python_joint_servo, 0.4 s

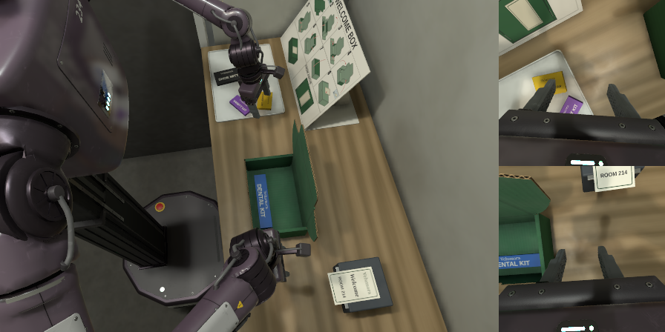R joints 11 60 -51 111 -38 -47 102, 394 -247 935, 34 0 -94, -3 -100 -1, 50. L joints 13 51 -43 95 -51 -37 65, 420 247 899, 21 -10 -97, -51 -86 -2, 81. Torso joints 945. Base. Camera 322 -374 1775, 3 42 -91, 99 -14 -3
right.servo_j([0.196, 1.052, -0.885, 1.939, -0.672, -0.825, 1.772])
right.gripper.move(0.050)
left.servo_j([0.226, 0.882, -0.750, 1.666, -0.882, -0.649, 1.140])
left.gripper.move(0.081)
torso.move(0.945)
base.move(0.000, 0.000, 0.000)

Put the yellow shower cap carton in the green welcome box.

left.servo_j([0.163, 0.899, -0.689, 1.515, -0.735, -0.558, 1.185])
